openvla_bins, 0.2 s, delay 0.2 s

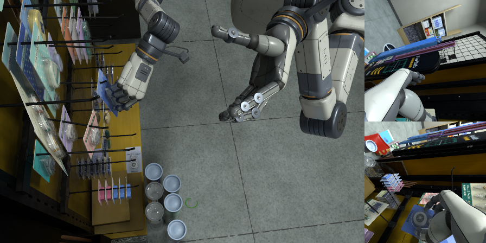R -173 -63 786, -74 32 59, 4 90 -44, 26, tips 15 18 124, 15 74 125, 6 45 62, -10 42 56, -22 42 51. L 63 -69 416, -91 15 -40, -18 -98 3, 96, tips 15 12 123, 21 -106 124, 4 -106 125, -13 -107 122, -28 -104 102. Camera 1381, 6 -43 -90

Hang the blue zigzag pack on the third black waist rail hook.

113 128 129 131 106 141 30 128 128 128 128 128 128 128 128 128 128 128 128 128 128 128 128 128 128 128 128 128 255 128 128 128 128 128 128 128 128 128 128 128 128 128 128 128
